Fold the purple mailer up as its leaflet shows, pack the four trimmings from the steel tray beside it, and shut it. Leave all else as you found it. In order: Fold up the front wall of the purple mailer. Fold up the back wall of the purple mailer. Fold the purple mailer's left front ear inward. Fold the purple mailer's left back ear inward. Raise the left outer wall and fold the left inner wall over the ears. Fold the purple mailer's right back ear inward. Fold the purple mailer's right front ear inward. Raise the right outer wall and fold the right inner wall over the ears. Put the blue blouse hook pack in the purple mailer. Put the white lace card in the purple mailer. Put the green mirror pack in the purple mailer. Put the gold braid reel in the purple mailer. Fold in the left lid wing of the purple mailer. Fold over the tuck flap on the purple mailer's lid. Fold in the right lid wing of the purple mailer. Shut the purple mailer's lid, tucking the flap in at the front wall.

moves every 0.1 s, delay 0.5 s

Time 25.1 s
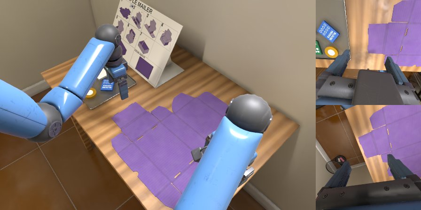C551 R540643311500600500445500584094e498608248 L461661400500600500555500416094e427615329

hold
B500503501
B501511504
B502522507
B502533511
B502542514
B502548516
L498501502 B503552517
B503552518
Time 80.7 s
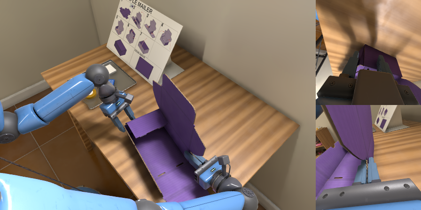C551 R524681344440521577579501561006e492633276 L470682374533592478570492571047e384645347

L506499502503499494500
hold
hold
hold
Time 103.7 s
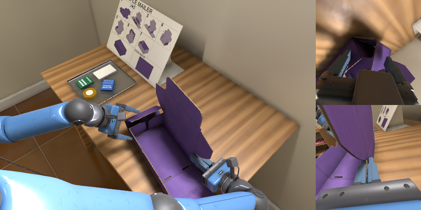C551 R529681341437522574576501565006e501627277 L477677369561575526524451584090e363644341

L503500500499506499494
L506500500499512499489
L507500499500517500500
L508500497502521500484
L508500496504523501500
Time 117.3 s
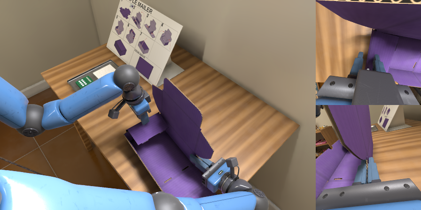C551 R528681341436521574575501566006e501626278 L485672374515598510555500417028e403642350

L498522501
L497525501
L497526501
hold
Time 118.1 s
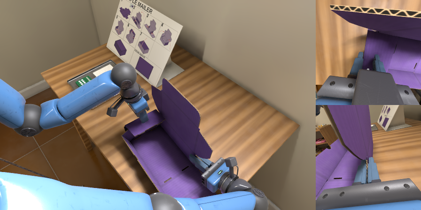C551 R528681341436522574576500566006e501626278 L484673375518598508555497417028e402642350

hold
hold
L496511503
L495497502503500503540
L492484500505499498540
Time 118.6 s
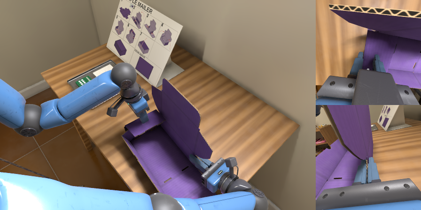C551 R528681341436522574576500566006e501627278 L485673375518598507555496416028e402642350

L487476498507496492540
L481483493501483488540
L478494491492468486540
L478500491486461486540
L479502490483459487527
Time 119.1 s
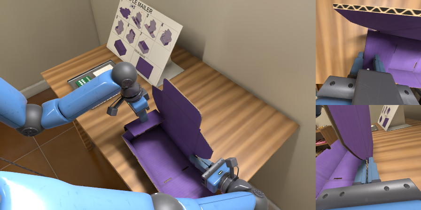C551 R529682341435521573575502566006e501627278 L484671376517598508555498417028e401643350

L478502489482459487500
L478502488481459488500
L478504486479460490500
L478507485478460491500
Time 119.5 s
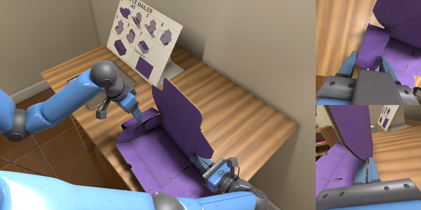C551 R528681341436521574575501566006e501627278 L475665373531594513579483441068e386645345

L479511484476460493500
L480515484475461496500
L484516487475461498500
L489518491475460498500
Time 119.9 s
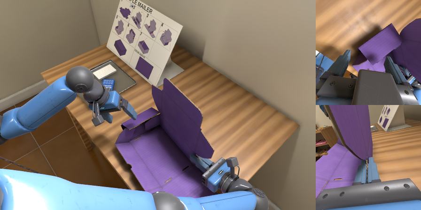C551 R528681341435521573575501566006e501626278 L465666368541591509591458506094e369645341

L494522495476461499500
L498525498478464500500
L500525500483473502500
L500523500489483503500
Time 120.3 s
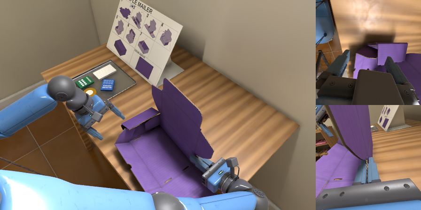C551 R528681341435521573575501566006e501626278 L455672360546589502557469576094e355642336

L501513500495492502500
L500504500
hold
L499500500500500500500
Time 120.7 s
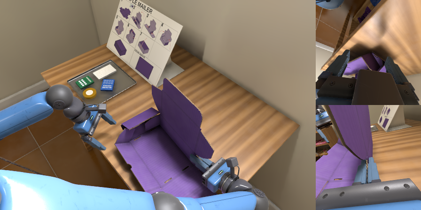C551 R528681341435521573575501566006e501626278 L454682359546589498513496599094e352641334

L502500501
L511504506500499500500
L520507511500498501500
L522502514500500501500
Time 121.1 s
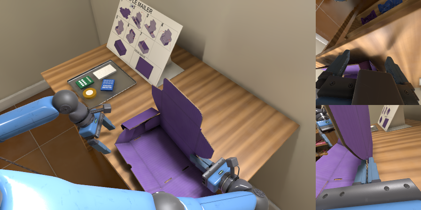C551 R528681341435521573575501566006e501626278 L454687359544590496502503600094e353641334

L519495515500502500500
L519491516500503499500
L518489517501503500500
L516488515501503500500
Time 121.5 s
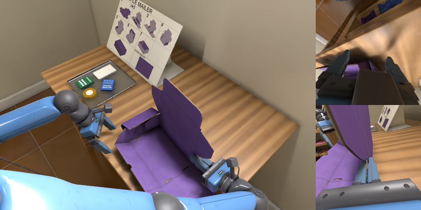C551 R528681341436521574575501566006e501626278 L459688361544590497501503600094e358643336

L514489513500503500500
L513492510500502500500
L511494508
L507496505
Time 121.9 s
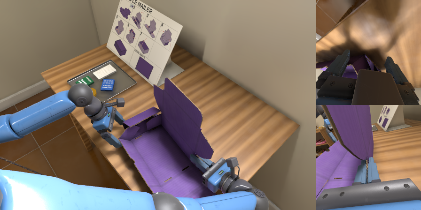C551 R529681341436521574576501565006e501627277 L466686368544590495505503600094e369645339

L503498502500500499500
hold
L500499500
L501499500500501500500
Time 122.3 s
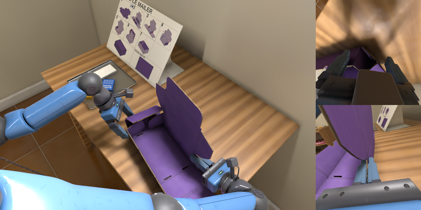C551 R529681341437521574576501565006e501627277 L472682373543590493509503600094e377645343

L505500500501510500500
L509502500502519499500
L511502500504523498500
L511501500505525497500
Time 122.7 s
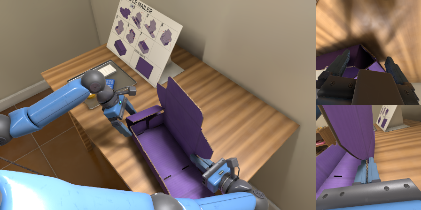C551 R529681341437521575577501564006e501627277 L473681374543590493509503600094e378645343

L510499498505524496500
L509498497505522495500
L508498497505519494500
L507497498506515494500
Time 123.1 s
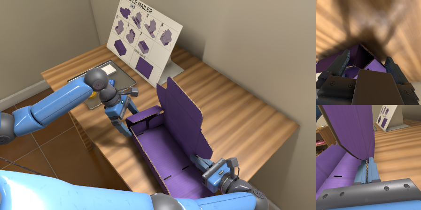C551 R529681341437522575576501564006e500627277 L476682374542590487529501596094e383645346

L505497498506510495500
L503497498505506495500
hold
hold
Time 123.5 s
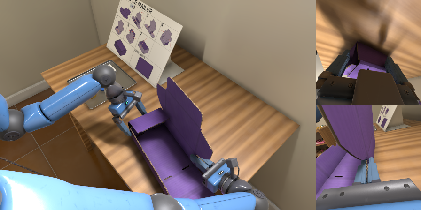C551 R529681341437522575577501564006e500627277 L480681373541589479560491579094e387645348

hold
L500497499504501495500
L501495498508503492500
L501496497509506492500
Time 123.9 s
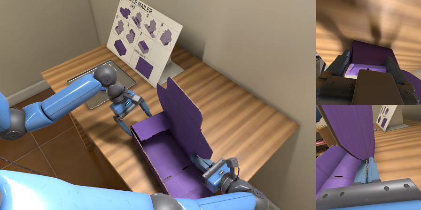C551 R529681341437522575576501564006e500627277 L482680372544588480570481569094e386645348

L502496497508508495500
L503498497509508501500
L503500497511506506500
L503502498512502511500
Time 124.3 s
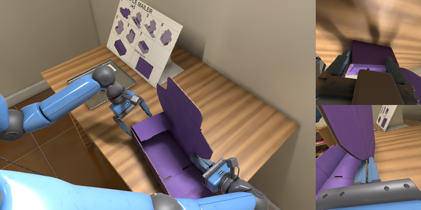C551 R529681341437521574576501565006e501627277 L482680372548586483570475567094e383645346

L503503499512499514500
L502504500511498514500
L501505499509499511500
L501505498505503507500
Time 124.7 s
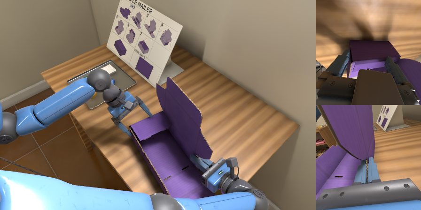C551 R529681341437522574576501565006e500627277 L482678371548587489576464554094e383645345

L502505496502509504500
L502505495501511503500
L502505494501511503500
L502507494499510505500
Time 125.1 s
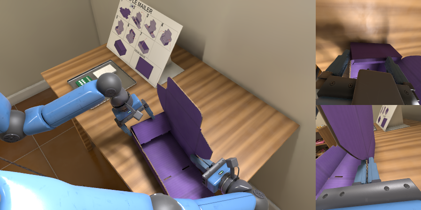C551 R529681341437522575577501564006e500627277 L483679370530595508582470549094e391644347

L502509495497509508500
L502510496496508510500
L502508498496506510500
L501508497496506511500
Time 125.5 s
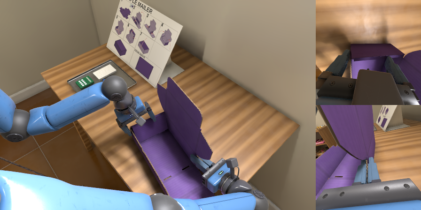C551 R529681341437522575577501564006e501627277 L484679369528596508588471538094e393644347

L500508497497506510500
L500505498498503506500
L500502500499501502500
hold
